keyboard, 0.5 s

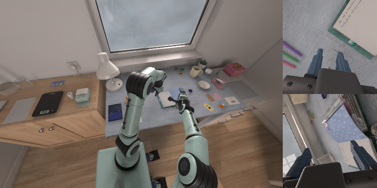R 299 611 430, 18 52 84, -12 86 -50, 94. L 116 653 488, -6 99 8, 57 10 -81, 34. Camera 724, 0 81 59, 100 0 0

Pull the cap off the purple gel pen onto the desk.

L> a32 r9 w10 i8 q19 l6
